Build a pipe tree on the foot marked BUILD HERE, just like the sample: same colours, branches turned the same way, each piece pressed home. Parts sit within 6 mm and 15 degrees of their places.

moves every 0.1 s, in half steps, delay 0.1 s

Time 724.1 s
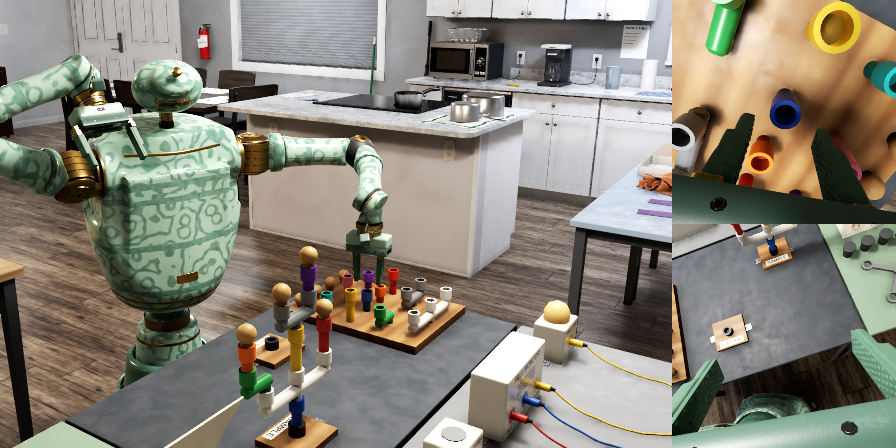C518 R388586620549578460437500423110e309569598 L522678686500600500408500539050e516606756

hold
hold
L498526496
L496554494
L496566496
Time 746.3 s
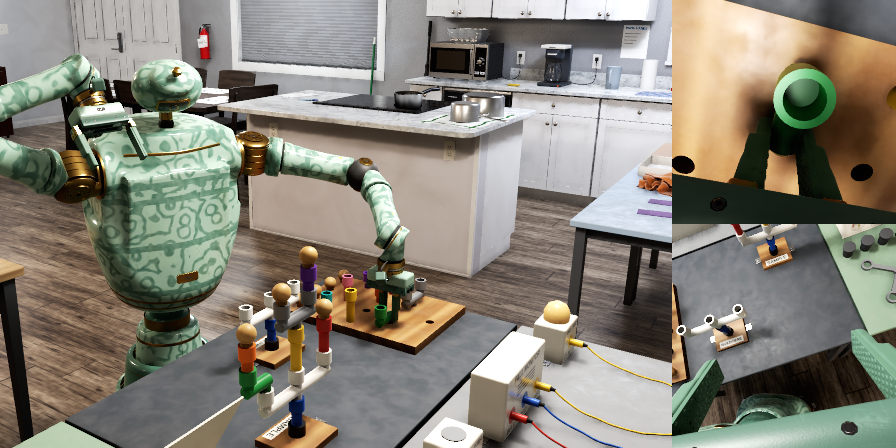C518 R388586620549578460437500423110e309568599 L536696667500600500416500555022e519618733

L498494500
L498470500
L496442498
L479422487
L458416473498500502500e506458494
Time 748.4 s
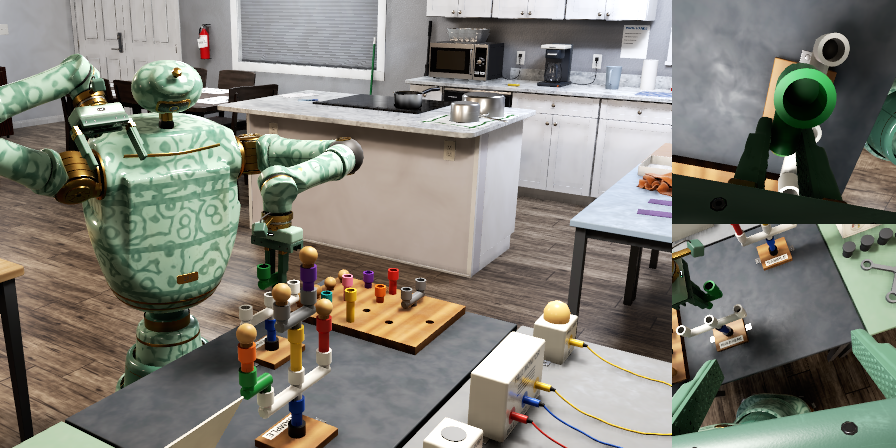C518 R388586620548578460437500423110e309569599 L467654623498600497416500554022e507595688

L425500455
L444508466
L471508482
hold
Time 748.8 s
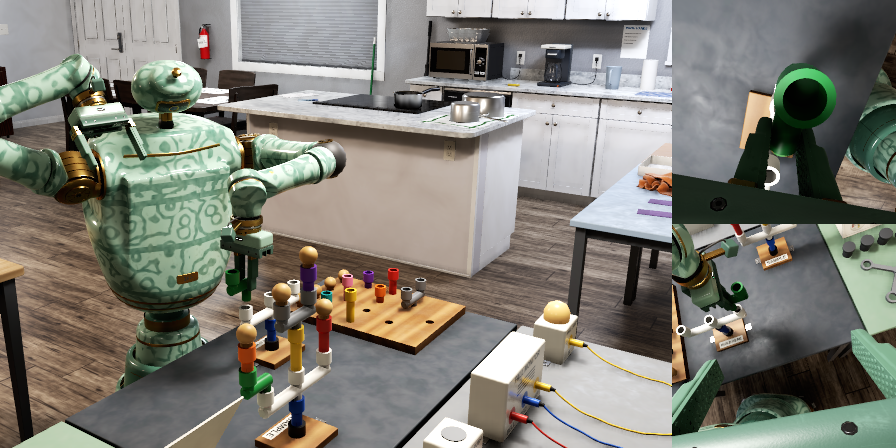C518 R387586620548578460437500423110e309569599 L453654614498600497416500554022e496595676

hold
hold
L502504500500498500500
L506512498
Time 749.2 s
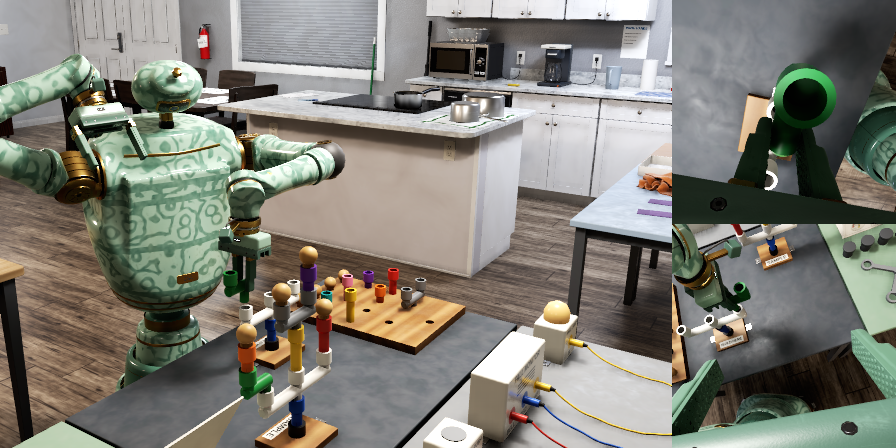C518 R388586620549578460437500423110e309569599 L453655614498600496416500554022e495595675

L506514498500498500500
L502514500
L500514502
L498512502
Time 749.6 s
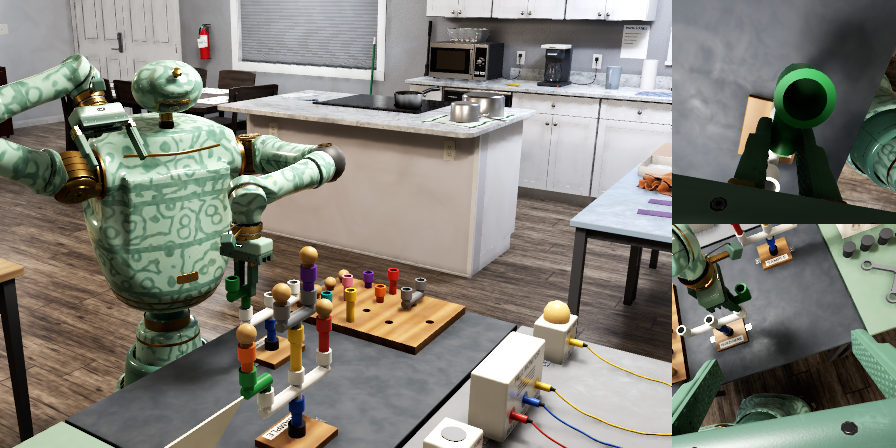C518 R388586620549578460437500423110e309569599 L454658613498600496415500553022e495597675

L500508500
hold
hold
hold
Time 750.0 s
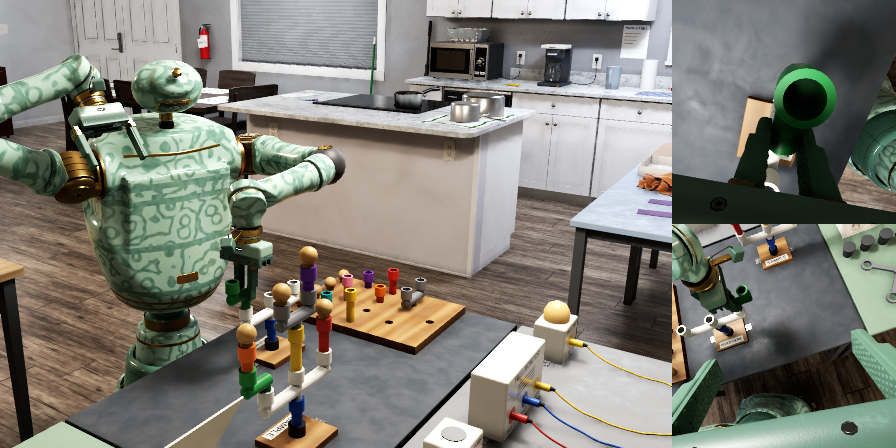C518 R388586620549578460437500423110e309569599 L454659613498600496415500553022e495598675

L500508502
L500520502
L500528502
L500528500
L500522500
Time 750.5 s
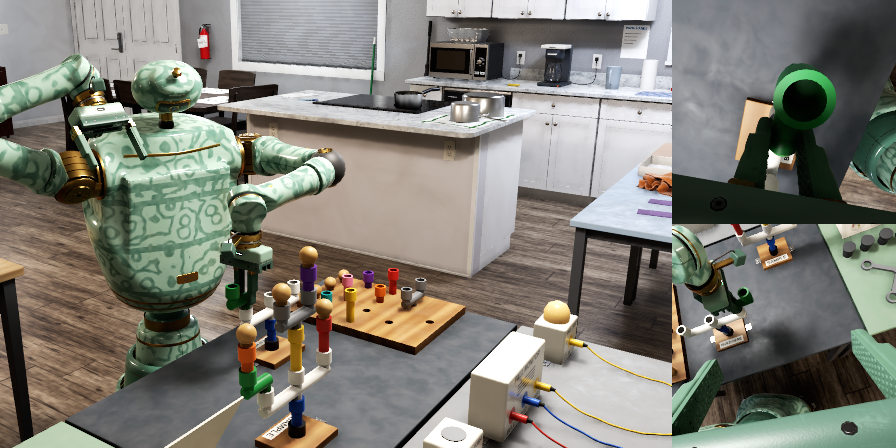C518 R388586620549578460437500423110e309569599 L454663613498600496415500553022e496600675

L500524502
L502526502
L502522502
L502512504
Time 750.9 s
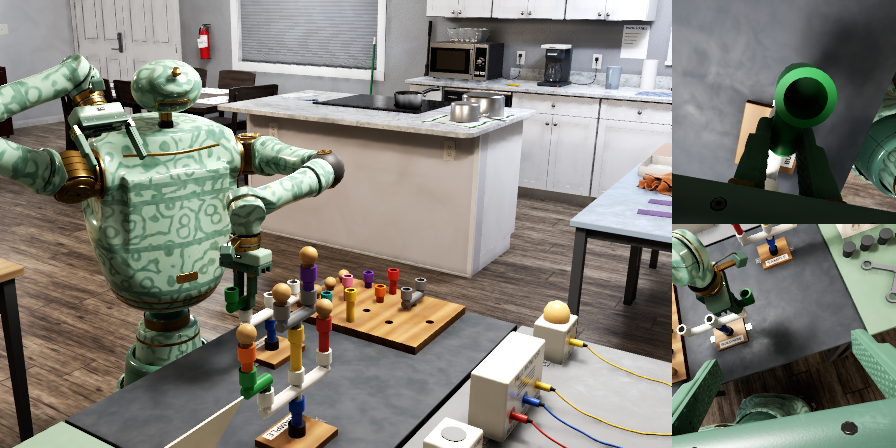C518 R387586621549578460437500423110e309569599 L454664613498600495415501553022e495601674

L502502504
L502496502
L502494502
L502494502
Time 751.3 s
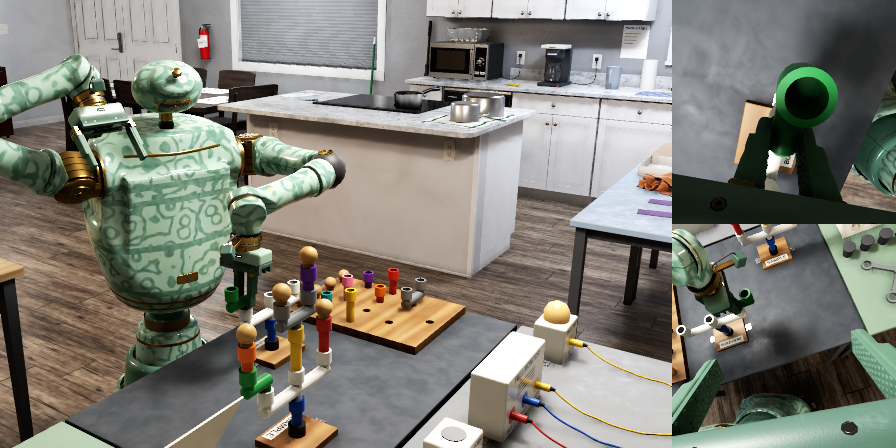C518 R388586620549578460437500423110e309569599 L454664613498600495415500553022e496601675

hold
hold
L500498502500500500500
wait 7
L500498502500500500529
hold
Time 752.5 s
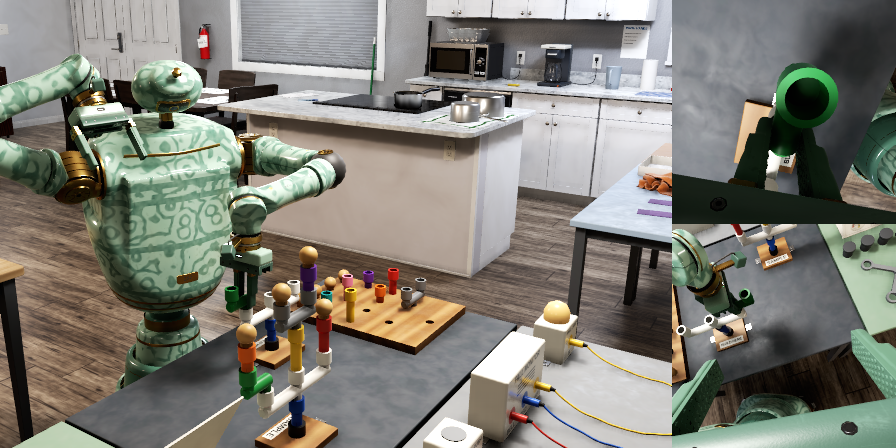C518 R388586620549578460437500423110e309569599 L454663613497600496415500553022e496601675

hold
L500500500
L500496500
L506480506
L515466517502500500500
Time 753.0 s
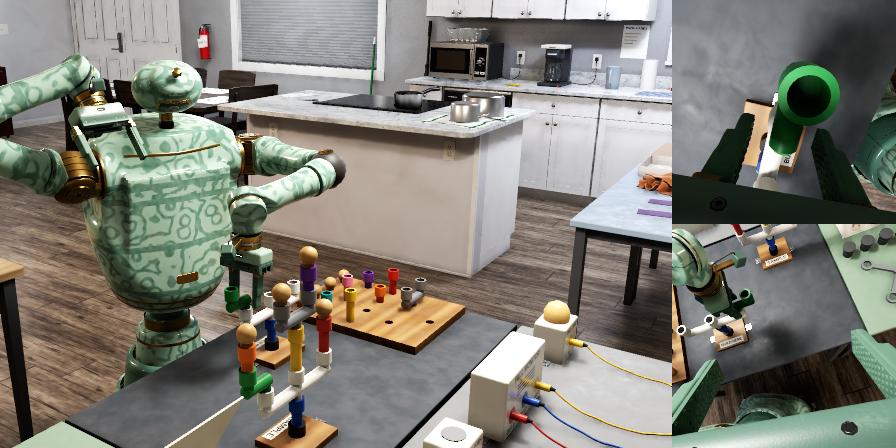C518 R388586620549578460437500423110e309569599 L454663614497600496415500553051e496601675

L537474543502498500500
L558490566
L571500581500496498500
L573504585502496498500
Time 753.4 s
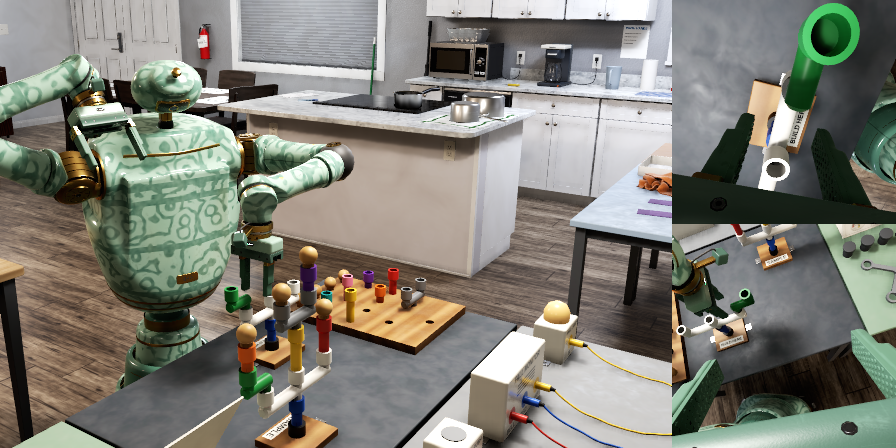C518 R387586620549578460437500423110e309569599 L461659621498600496415500552051e503597683

L573506585502496498500
L573508585502496500500
L575510587502496500500
L575510587502496500500
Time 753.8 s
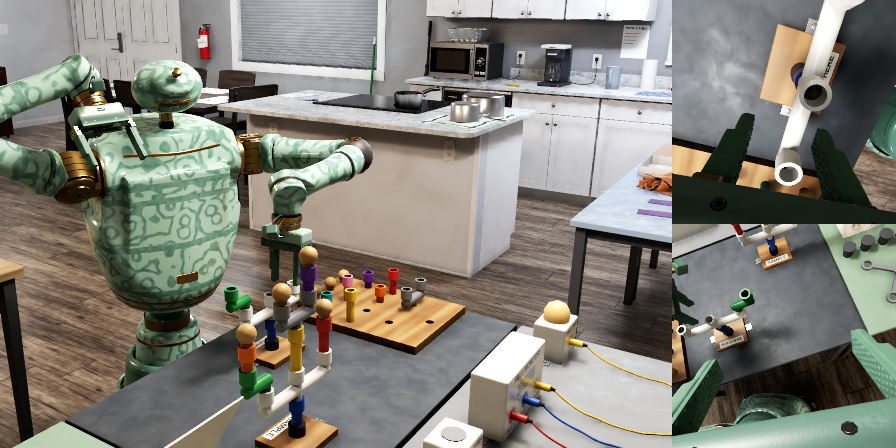C518 R387586620549578460437500423110e309569599 L476660639498600496413500550051e514597702

L575510585502496498500
L573510585502496498500
L573510585504496498500
L575510585504496498500
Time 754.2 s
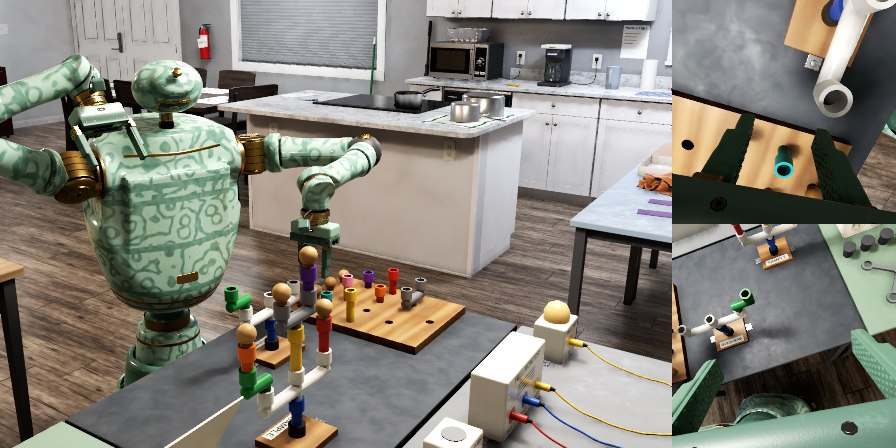C518 R388586620549578460437500423110e309569599 L491662656499600497412500548051e520600724

L575512585502496498500
L573512585502496498500
L573512585502496500500
L573512585502494500500
